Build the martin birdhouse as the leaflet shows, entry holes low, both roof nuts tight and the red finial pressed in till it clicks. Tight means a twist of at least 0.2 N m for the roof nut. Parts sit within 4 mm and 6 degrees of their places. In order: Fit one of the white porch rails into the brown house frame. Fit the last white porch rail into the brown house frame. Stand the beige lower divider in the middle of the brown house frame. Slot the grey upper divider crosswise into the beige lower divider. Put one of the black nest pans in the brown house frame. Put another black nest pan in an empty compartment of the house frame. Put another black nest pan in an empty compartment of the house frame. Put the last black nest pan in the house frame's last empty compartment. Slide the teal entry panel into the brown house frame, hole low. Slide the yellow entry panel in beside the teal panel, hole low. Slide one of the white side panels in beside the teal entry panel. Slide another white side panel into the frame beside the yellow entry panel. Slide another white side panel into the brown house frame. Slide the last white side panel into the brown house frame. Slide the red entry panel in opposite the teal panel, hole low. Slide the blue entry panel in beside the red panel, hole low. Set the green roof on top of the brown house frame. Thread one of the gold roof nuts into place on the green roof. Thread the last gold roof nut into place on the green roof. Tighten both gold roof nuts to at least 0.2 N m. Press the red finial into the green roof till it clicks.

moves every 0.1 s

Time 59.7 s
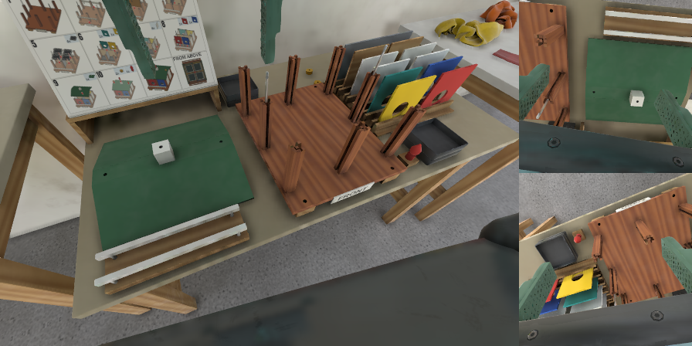C554 R582514315500600501403500476110e625485256 L488527305500600500403500477110e424506278 E486555

hold
R500497500 L500497500
R500489499e499489497 L500489499e503495501
R500480498501500500500e499479495 L500480499501500500500e503486499
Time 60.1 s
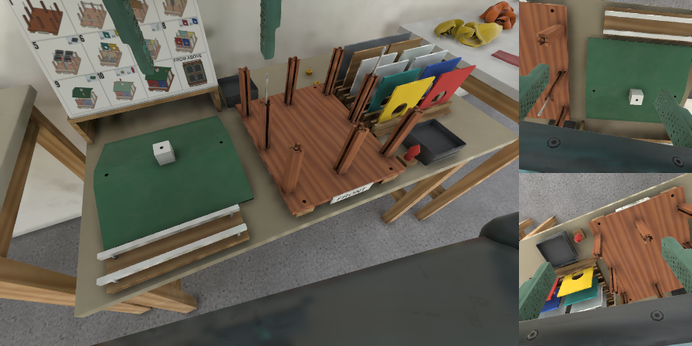C554 R582513315500600501403500476110e625486256 L488526306500600501403500478110e424508279 E486555

R500475499e498474495 L500475499e503478497
R500474499e496474496 L500474499e503476496
R500477500e497476497 L500477500e503478496
R500482501e499478498 L500482501e502482497
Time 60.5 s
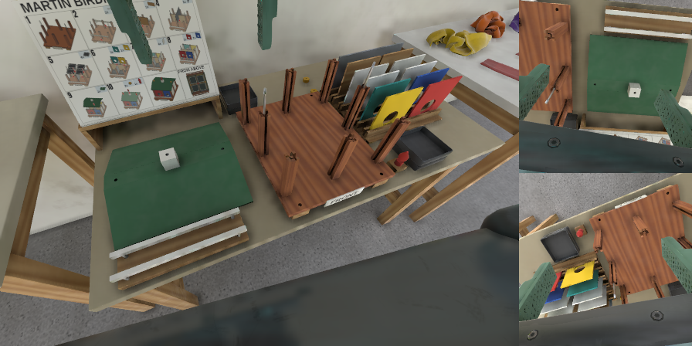C554 R581512317500600502403500476110e623484257 L488525308500600501403500477110e425507280 E486555

R500489502e500479499 L500489502e500485498
R500497502499500500500e501488501 L500498502499500500500e499493499
R500502501
hold
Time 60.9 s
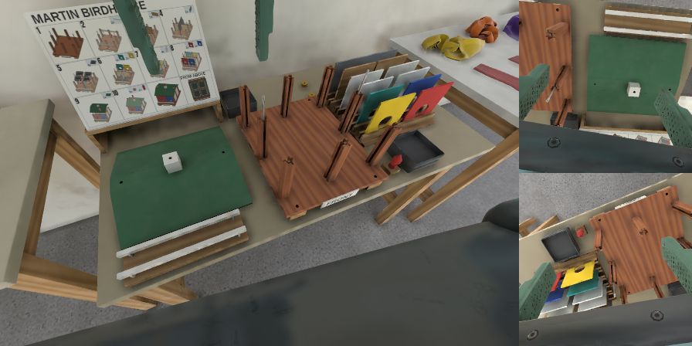C554 R580516321500600500403500476110e622485260 L487530311500600500403500477110e424510282 E486555

hold
hold
hold
B500496501
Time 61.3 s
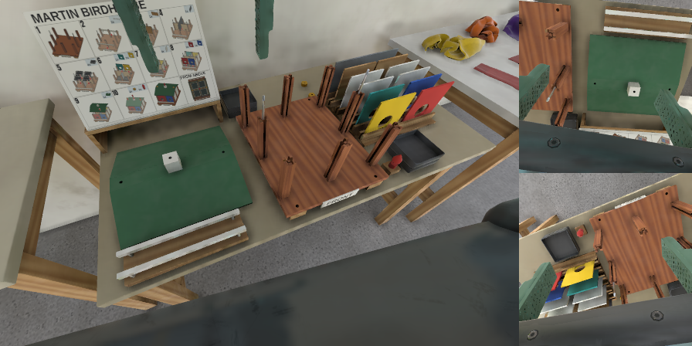C554 R580516321500600501403500476110e623485260 L487529311500600500403500477110e424509282 E486555

L500500500 B501489502
B502482503
B502476504
B502471504
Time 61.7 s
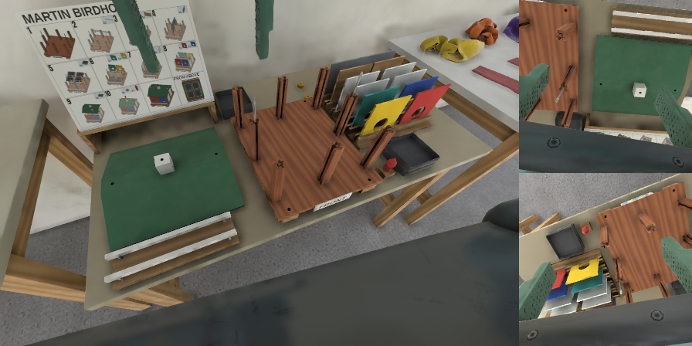C554 R580516320500600501403500476110e621485259 L487529311500600500403500478110e423509281 E486555

B503468505
B503468505
B503468505
B503470505
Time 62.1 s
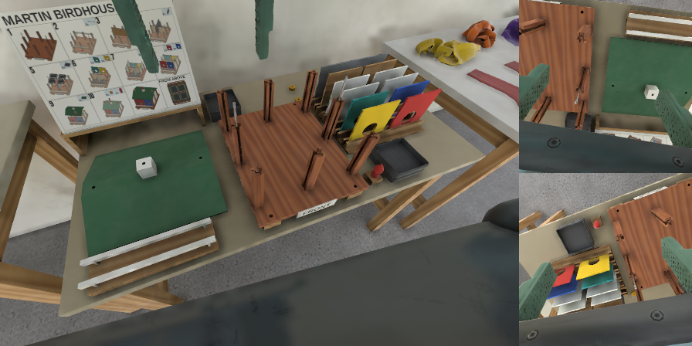C554 R580516320500600501403500476110e621485259 L487529311500600500403500477110e423509281 E486555

B502474505
B501479504
B501486502
B501493501
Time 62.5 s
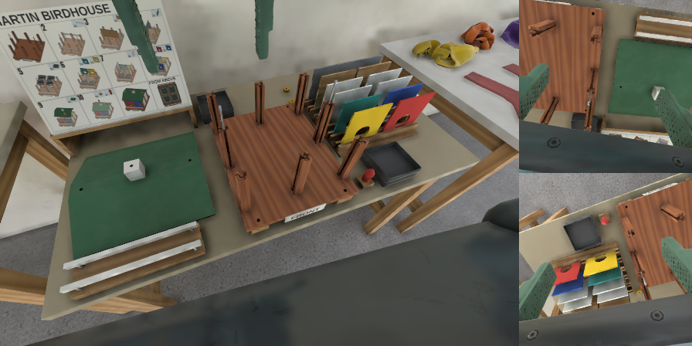C554 R580516321500600501403500476110e622485260 L487529311500600500403500477110e423509282 E486555

hold
hold
hold
hold
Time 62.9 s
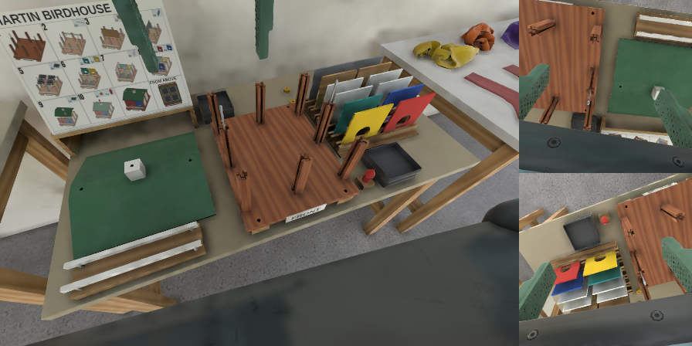C554 R580516320500600501403500476110e623485260 L487529311500600500403500477110e424509282 E486555

hold
hold
hold
E502500
E517501
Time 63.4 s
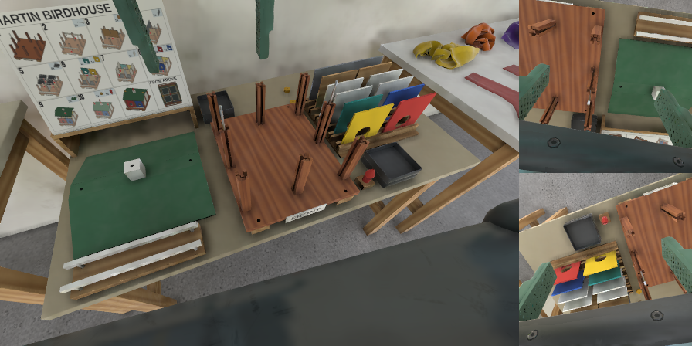C554 R581516320500600501403500477110e623485259 L488529311500600500402500478110e425509282 E486555

E539503
E555504
E551504
hold
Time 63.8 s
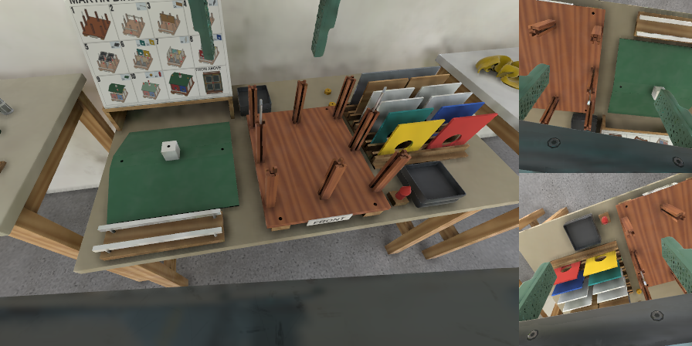C555 R597515302500600501400500497110e626484234 L504529312500600500400500498110e436509297 E498555

hold
hold
hold
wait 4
L500500502501500500500
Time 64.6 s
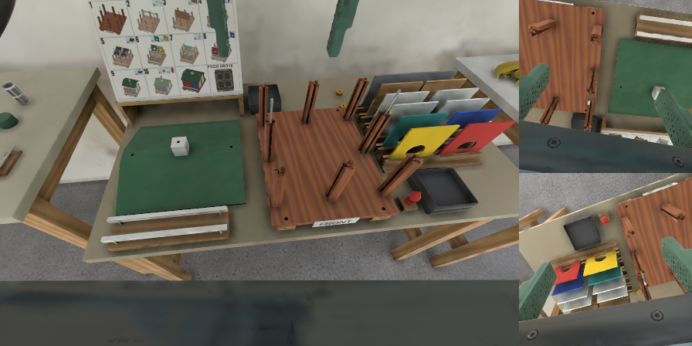C555 R599515299500600501400500500110e626484230 L506529312500600500400500501110e438509299 E500556

L501500505503500499500
L501500508504500498500
L500501512506500497500e492498499
L501501516509500496500e489496498
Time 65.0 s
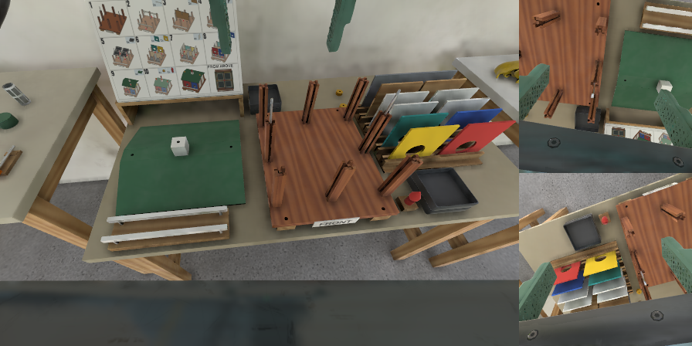C555 R599515299500600501400500500110e626484230 L507529316503600506400503501110e437509299 E500556

L501499520511500495500e488493497
L500497523513501495500e487494497
L499496527515502495500e486495497
L499494530517503495500e485494496
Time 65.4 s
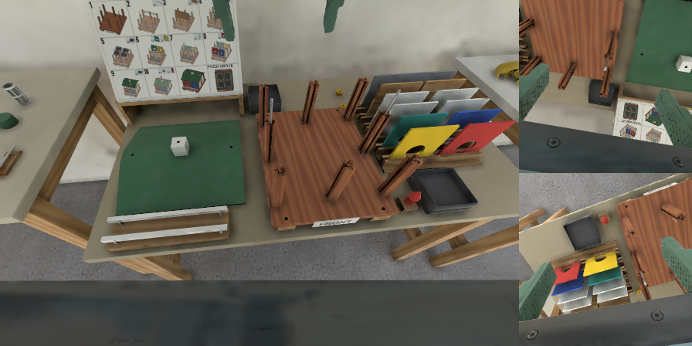C555 R599515299500600501400500500110e626484230 L507528326511596525401510504110e431506297 E500556

L498490533519504495500e483493495
L497487534522506495500e481494495
L496483535524508496500e479494494
L494479535525509498500e479494493
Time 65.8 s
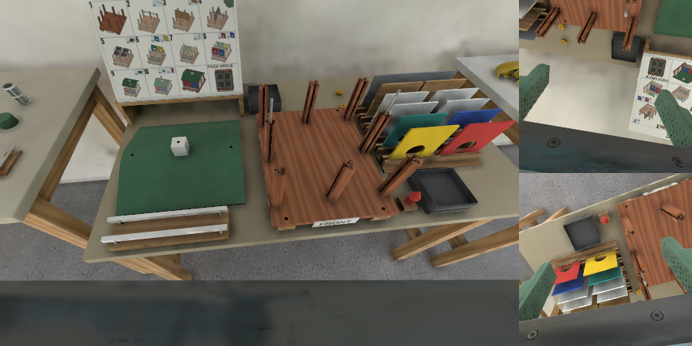C555 R599515299500600501400500500110e626484230 L506523341521582553402514517110e423503295 E500556

L494475534527510499500e478494492
L494471531529512501500e477495491
L495467526531514503500e476495490
L496464521532516505500e477496490
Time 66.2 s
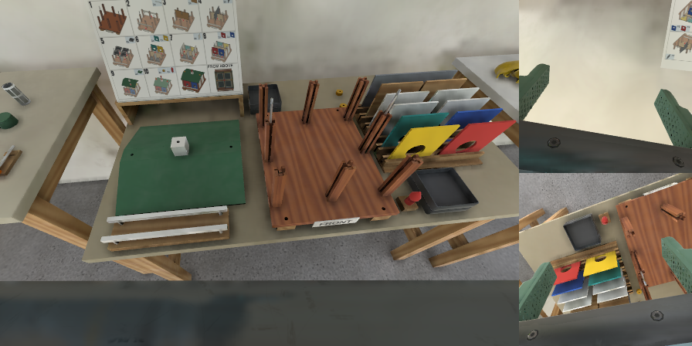C555 R599515299500600501400500500110e626484230 L504510355533553578408500538110e414501291 E500556

L498463514533517508500e478497490
L500464506534518511500e477498489
L502465498535519514500e477499489
L505469489536520516500e478501489
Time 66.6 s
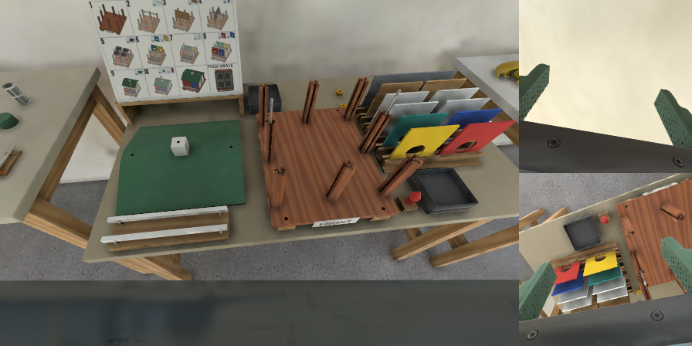C555 R599515299500600501400500500110e626484230 L504494358550516585424462553110e404500287 E500556

L507475481537520518500e479502489
L508482474537520520500e480502489
L509489467537521523500e481502489
L509501462536521524500e481504489
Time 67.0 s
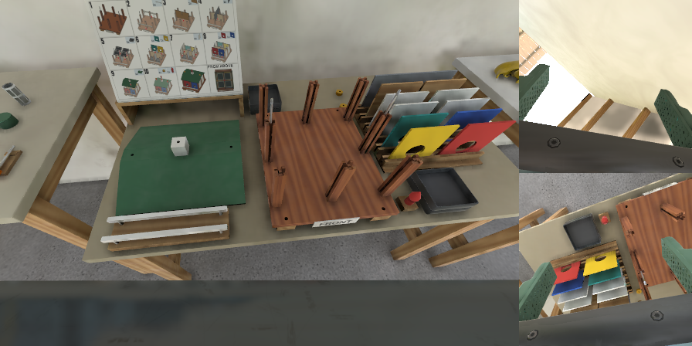C555 R599515299500600501400500500110e626484230 L507485347574492567459416535110e395500282 E500556

L507511459536521525500e482504489
L504520457535520526500
L500529457534520526500
L496538458532520527500
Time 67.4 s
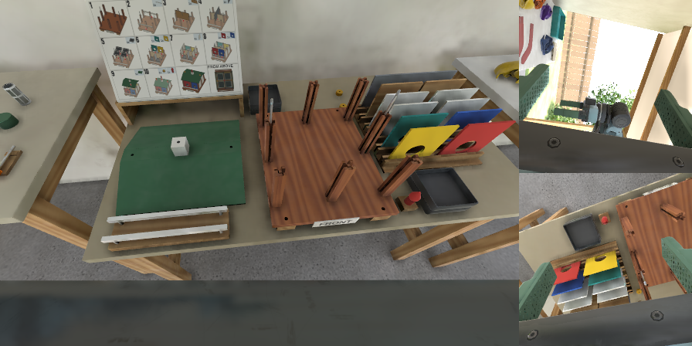C555 R599515299500600501400500500110e626484230 L508494328593496536500401489110e387502276 E500556

L491545461530520527500
L486548464529520527500e485506489
L481551469527519526500e486508490
L476553473525518526500e487506489
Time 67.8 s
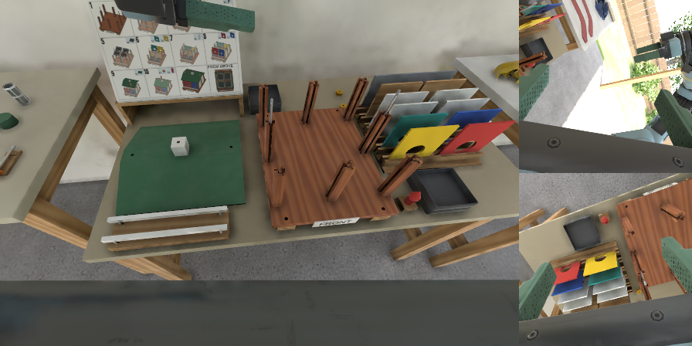C555 R599515299500600501400500500110e626484230 L502515312596525512527423443110e380504271 E500556

L472551477522518525500
L469549481520517525500
L467547485518516524500
L465543488516515523500
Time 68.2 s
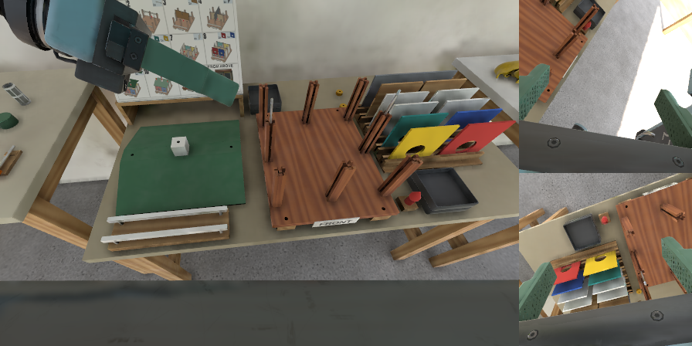C555 R599515299500600501400500500110e626484230 L488537304582557502531458415110e375506266 E500556

L465538491514514521500e492505492
L466533493512513519500e493507494
L468529496510511518500e494504494
L470524497508509516500e495503494
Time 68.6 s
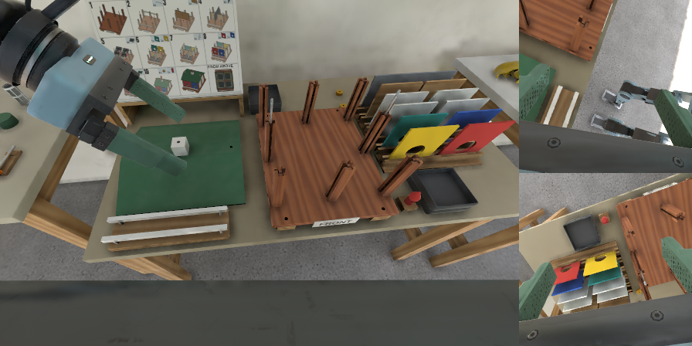C555 R599515299500600501400500500110e626484230 L473553301563578502522484404110e371508262 E500556

L473520497507508514500
L477517498506507512500
L481513499504506510500
L485509500503504508500
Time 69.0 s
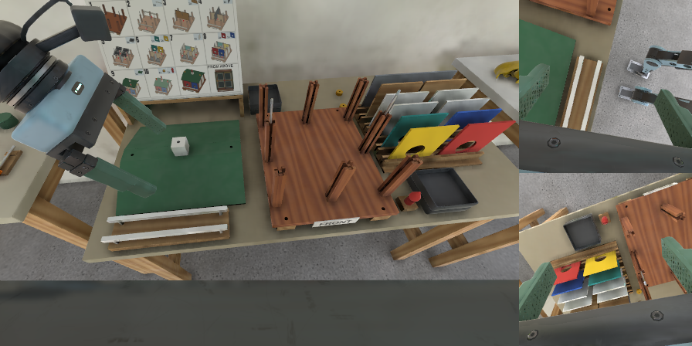C555 R599515299500600501400500500110e626484230 L462560300548588503513497401110e369510260 E500556

L489506500502503506500
L494503499501502504500
L498501500
hold
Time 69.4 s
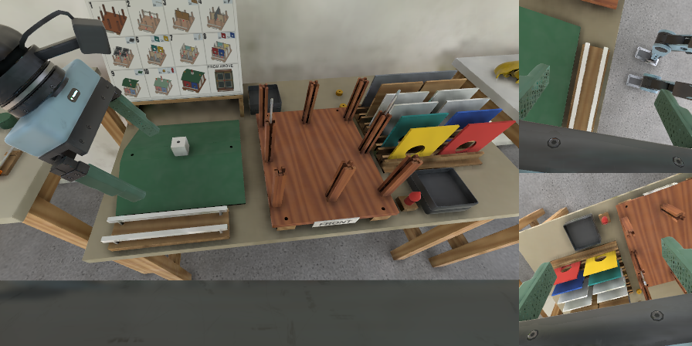C555 R599515299500600501400500500110e626484230 L459562300542591504510500400110e369510260 E500556

hold
hold
L493513498e492515497
L486527496e486526493
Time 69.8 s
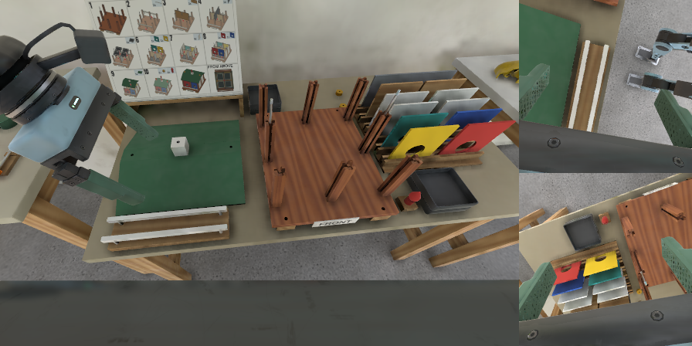C555 R599515299500600501400500500110e625484230 L457566300542591504510500400110e368512259 E500556

L480536494
L477541494500500500460
L476544493500500500460
L476545493500500500460
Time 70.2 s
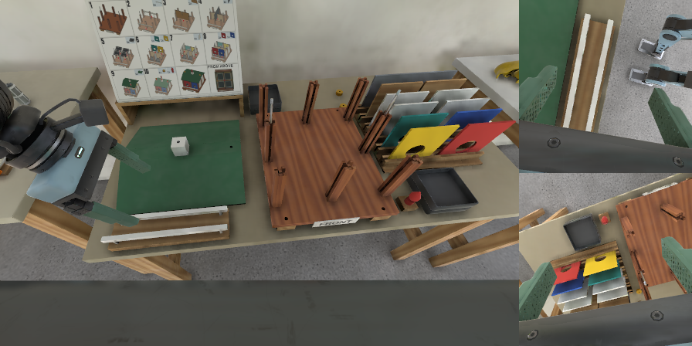C555 R599515299500600501400500500110e626484230 L447584297542591504510500400089e361525253 E500556

L477547493500500500460
L479548494500500500460
L484548496500500500467
L488546497
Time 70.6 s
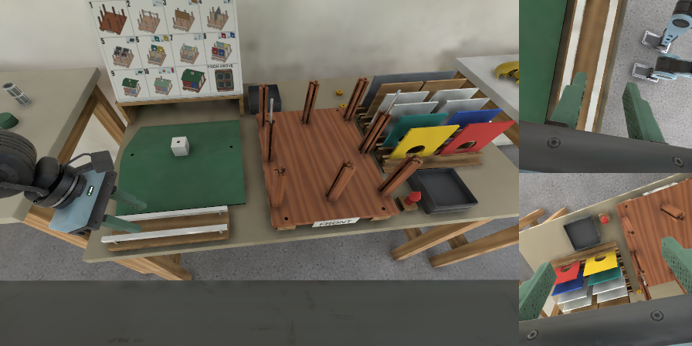C555 R599515299500600501400500500110e626484230 L439606295543590503509499400034e358534247 E500556

L493540497e500514501
L497531499e501512504
L499518500
hold
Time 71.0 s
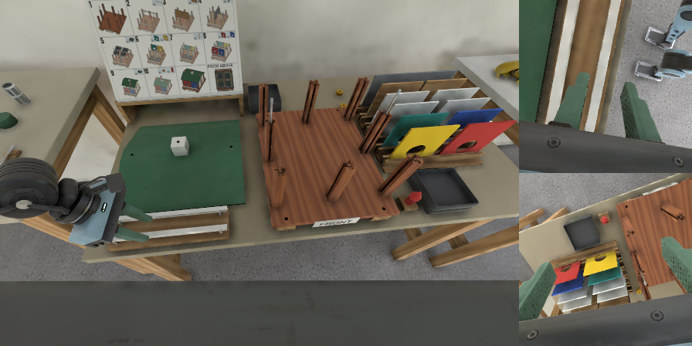C555 R599515299500600501400500500110e626484230 L438617295543590504509500400034e358539248 E500556

hold
hold
hold
L502511502
L503521504
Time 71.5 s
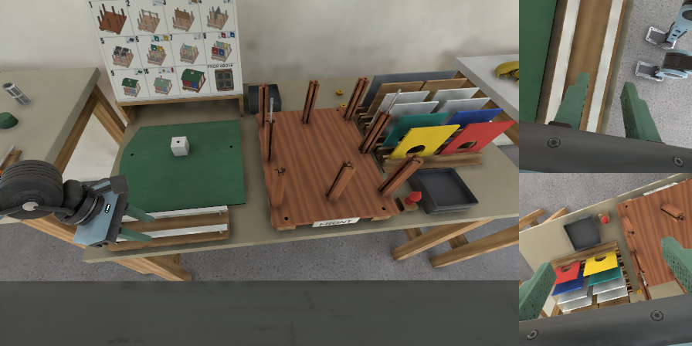C555 R599515299500600501400500500110e626484230 L438620295543590504509500400034e358539249 E500556

L502525503
L500523501
L500518499
L500514499e501507502
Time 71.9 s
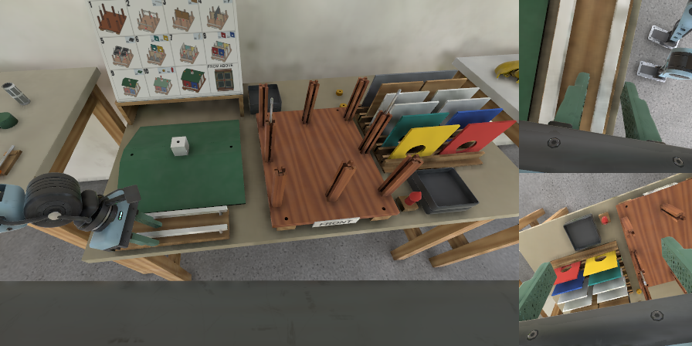C555 R599515299500600501400500500110e626484230 L439629296543590504509500400034e360542253 E500556

Le500506499
L499502500
L500500500501500501500
L500500500501500501466
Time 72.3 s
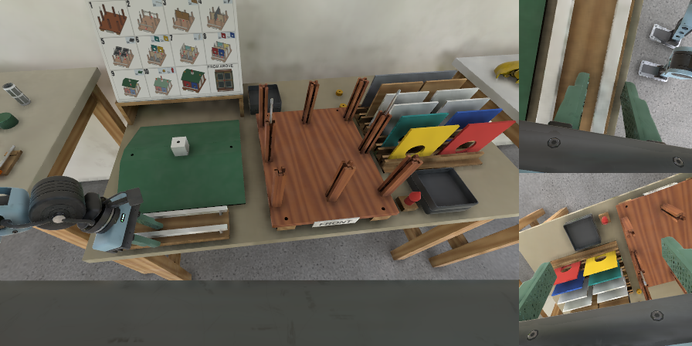C555 R599515299500600501400500500110e626484230 L439631296542591504509500400034e360544253 E500556

L500500500500500500500
hold
hold
L500498500
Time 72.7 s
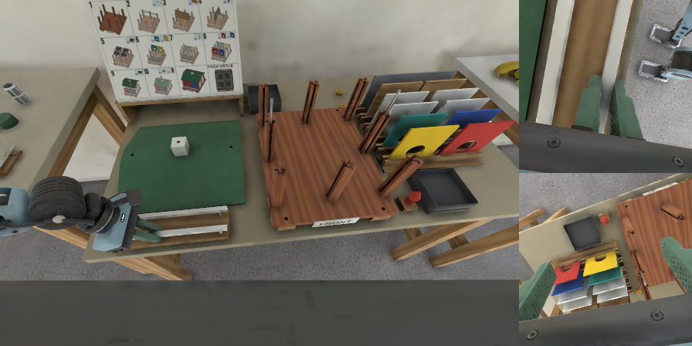C555 R599515299500600501400500500110e626484230 L438631296542591504509500400011e360544253 E500556

L500486500
L500472501
L501462501
L502455500
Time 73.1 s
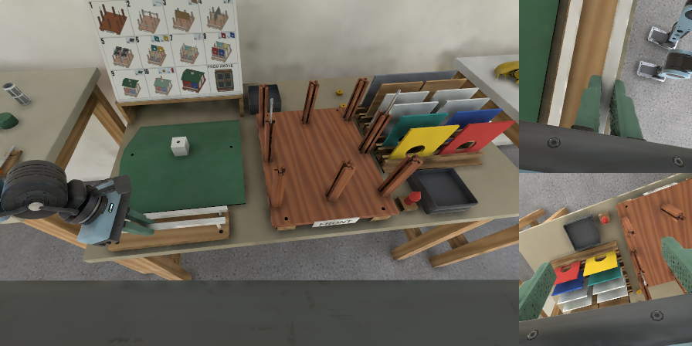C555 R599515299500600501400500500110e626484230 L439617296542591504510500400011e359541249 E500556

L509454501
L518456502e503487508
L531466504e509484525
L541477506
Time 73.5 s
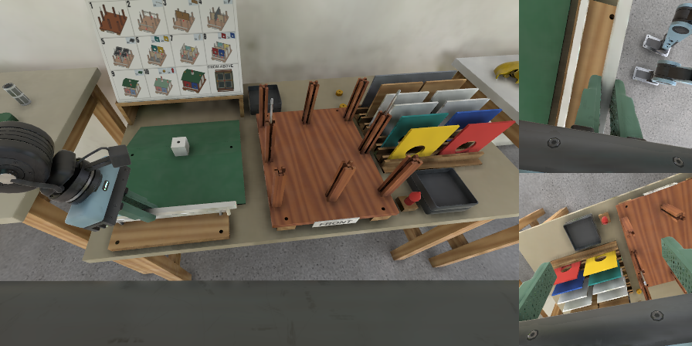C555 R599515299500600501400500500110e626484230 L449600297542591504509500400011e360535253 E500556

L547489506
L550496506
L550500506e534494547
L550500506e537493544
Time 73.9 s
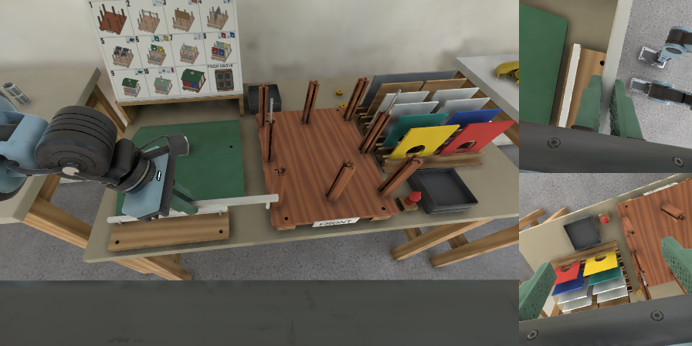C555 R599515299500600501400500500110e626484230 L471598299542591504509500400011e373532274 E500556

L551500506e542494542
L550500506e542497537
L550499507e545498533
L550499506e547499529
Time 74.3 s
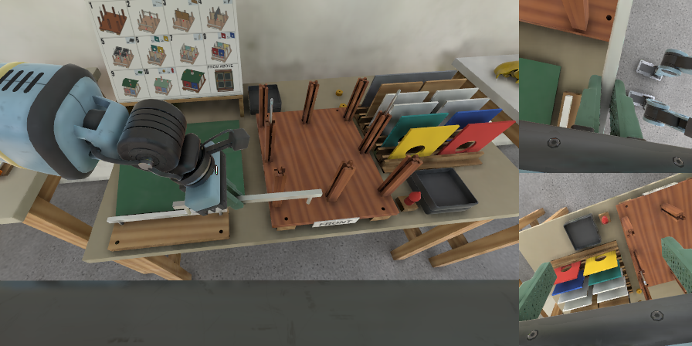C555 R599515299500600501400500500110e626484230 L493598302542591504509500400011e393530291 E500556

L550501505e547501525
L550500507e548501521
L550500507e550503518
L550500506e548503514
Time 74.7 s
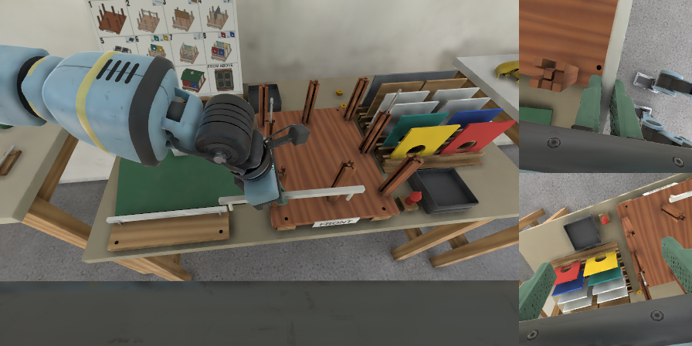C555 R599515299500600501400500500110e625484230 L516598304542591503509500400011e415530300 E500556

L550499506501499499500
L550501506
L548507506
L544515506
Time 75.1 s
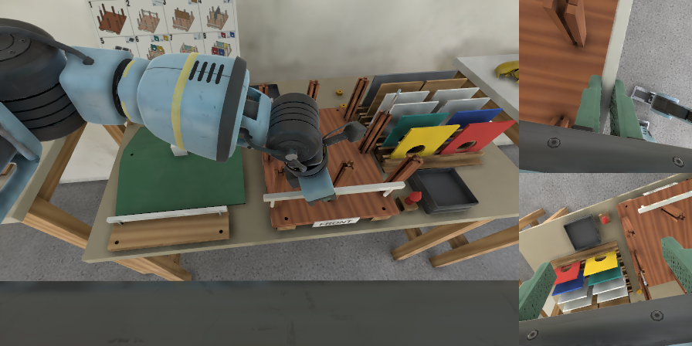C555 R599515299500600501400500500110e625484230 L538600306542591504510500401011e436533304 E500556

L530529504
L516538502501500500500e521520498
L506538501e512519498
L500531501e505517499
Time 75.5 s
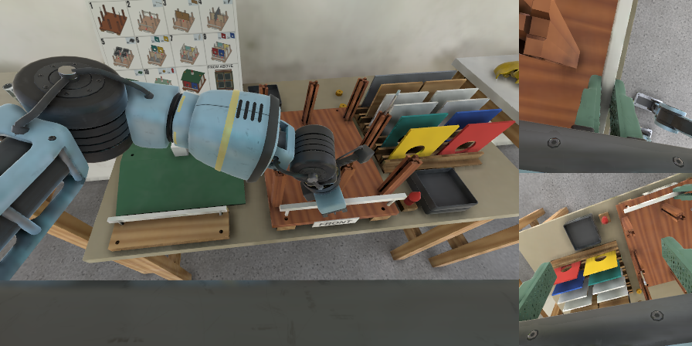C555 R599516299500600501400500500110e626484230 L545616307542591505510500401011e447542303 E500556

L499518500
L499505501
hold
L499500500
L500500500
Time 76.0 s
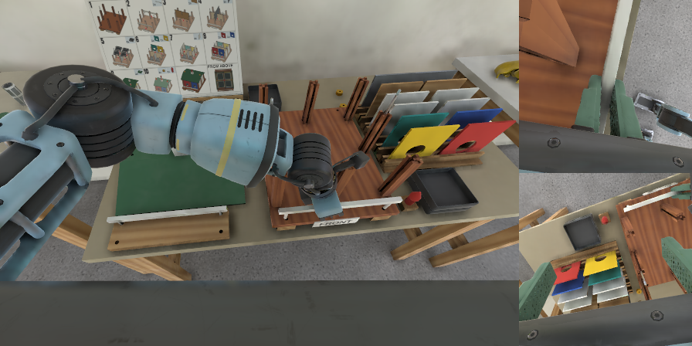C555 R599515299500600501400500500110e626484230 L545618307542591505510501401011e448545303 E500556

L502503502
L503506503
L502507502
L501507501
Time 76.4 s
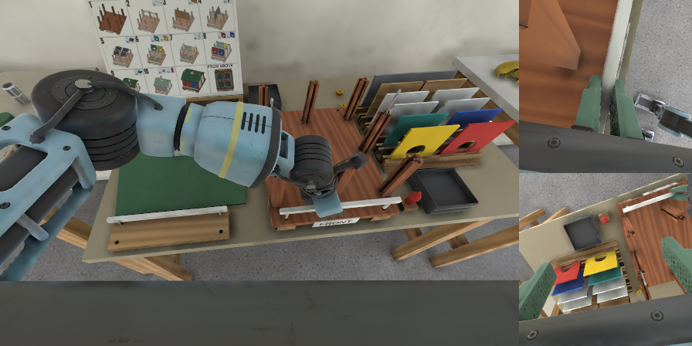C555 R599515299500600501400500500110e626484230 L545620308542591505510501401011e449546303 E500556

L500507500
L499508500
L499510500
L499512500
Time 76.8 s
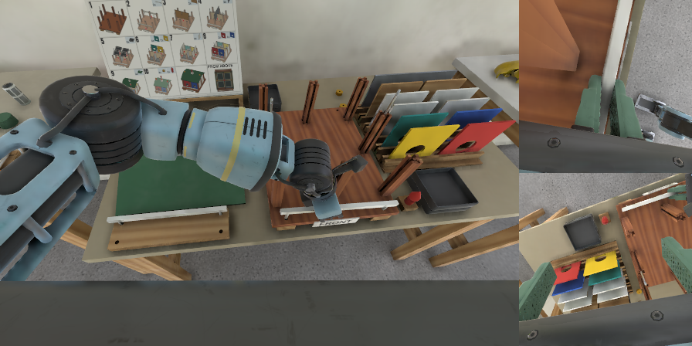C555 R599515299500600501400500500110e625484230 L546623308542590505510501401011e449548303 E500556

L498510500
hold
L498510500499500501500
hold
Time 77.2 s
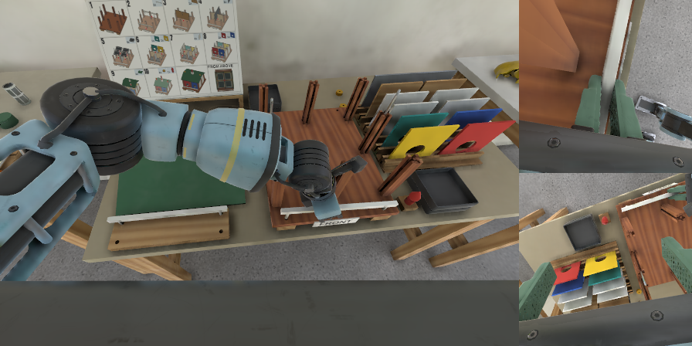C555 R599515299500600501400500500110e626484230 L546623308543590505510501400011e449548303 E500556

hold
L498505500
L498498500
L498491500
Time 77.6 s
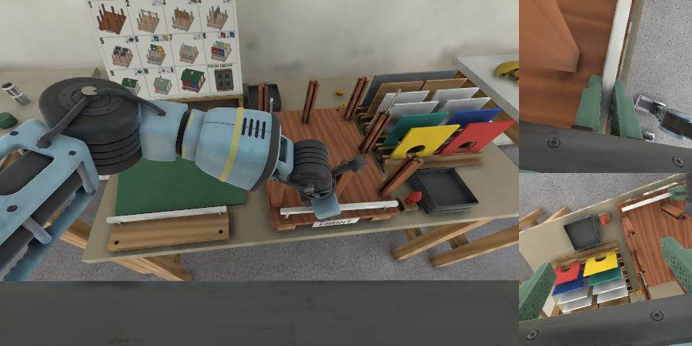C555 R599515299500600501400500500110e625484230 L546622308543590504510500400011e449548302 E500556

L498485500
L498488500
hold
hold
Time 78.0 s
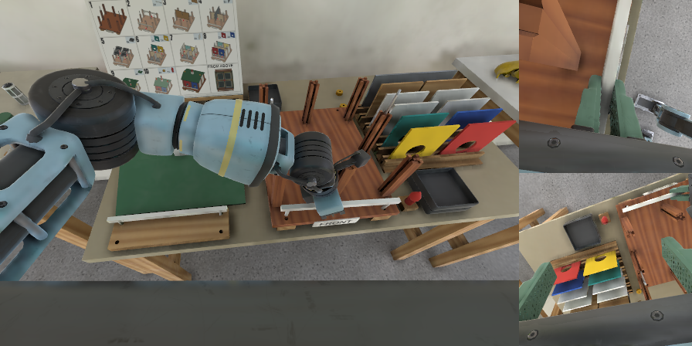C555 R599515299500600501400500500110e626484230 L546618308542590505510500400011e448546303 E500556

hold
L500504500500500496500
L500508500499500493500
L499509500499500494500
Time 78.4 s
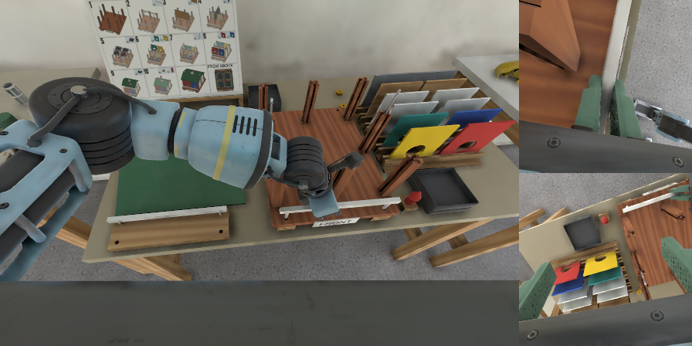C555 R599515299500600501400500500110e626484230 L545620308548588504510499400011e446548303 E500556

L500508500
L500508500
L500511500
L499513500
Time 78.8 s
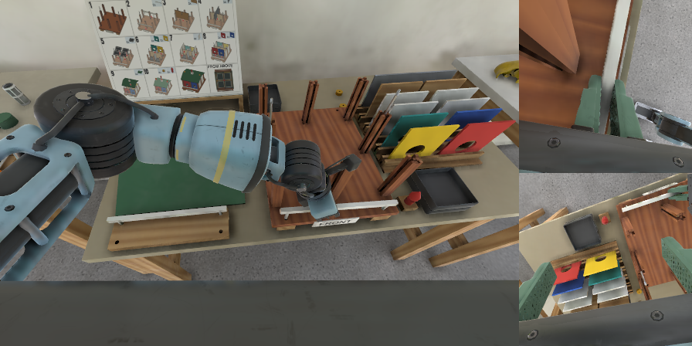C555 R599515299500600501400500500110e625484230 L546622308549587504509499400011e445550303 E500556

L498514499
L497514500
L497514500
hold
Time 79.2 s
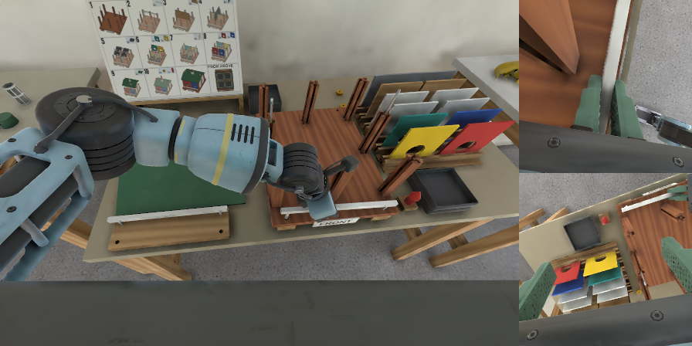C555 R599515299500600501400500500110e626484230 L546623309551586504509499400011e445551303 E500556

hold
L497510499e503501499
L498509499500499501500e502500500
L498508498
hold
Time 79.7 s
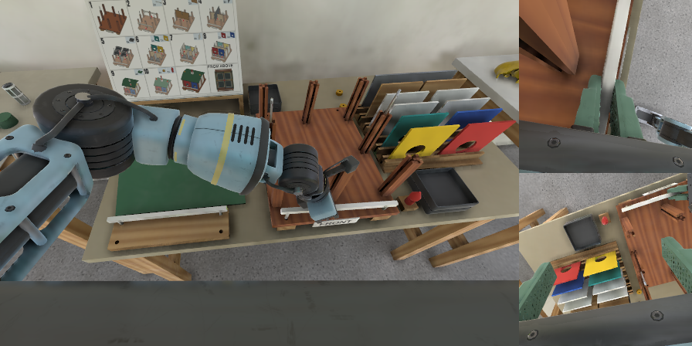C555 R599515299500600501400500500110e626484230 L546623308551586505510500400011e445550303 E500556

L498508499
hold
hold
L498508498498499502500
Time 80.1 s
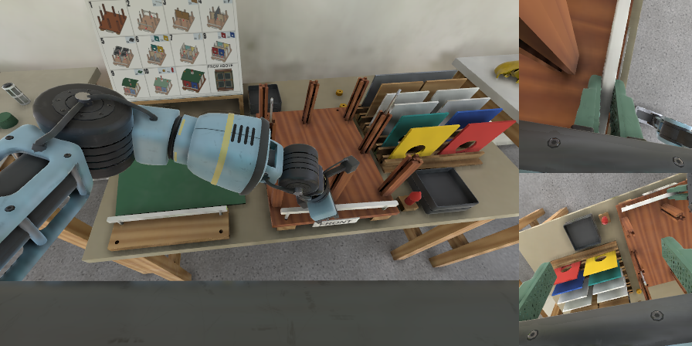C555 R599515299500600501400500500110e626484230 L546623308551586505510500400011e445550303 E500556

hold
L498510498
L497511498
L498508499
